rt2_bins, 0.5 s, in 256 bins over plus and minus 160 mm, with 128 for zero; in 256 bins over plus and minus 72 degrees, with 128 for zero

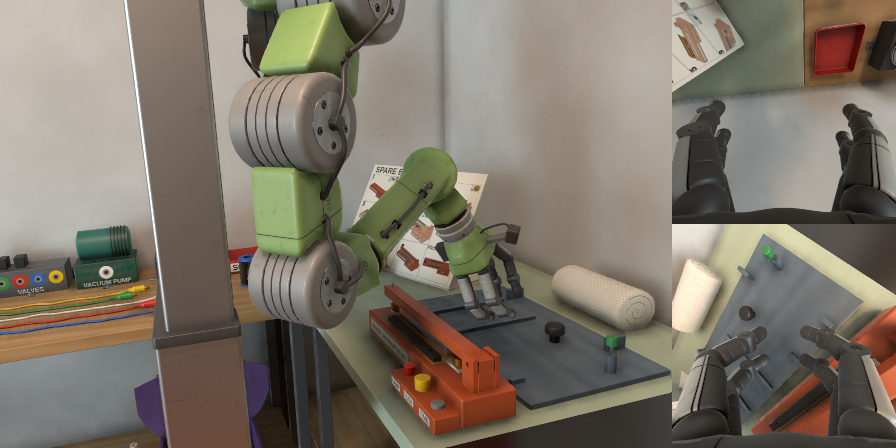R 367 -69 131, 52 1 -85, -65 -64 -40, 36, tips 19 -26 146, 18 26 147, -18 26 146, -18 -26 147. L 184 770 329, 5 25 -97, -99 12 -2, 126, tips 18 74 147, 18 -74 147, -18 -74 147, -18 74 147. Base. Camera -116 -852 472, 25 94 -22, 96 -27 -6

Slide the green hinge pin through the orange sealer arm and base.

0 159 109 120 106 108 150 183 128 128 128 128 128 128 128 128 128 128 128 128 128 128 128 128 128 128 0 128 128 128 128 128 128 128 128 128 128 128 128 128 128 128
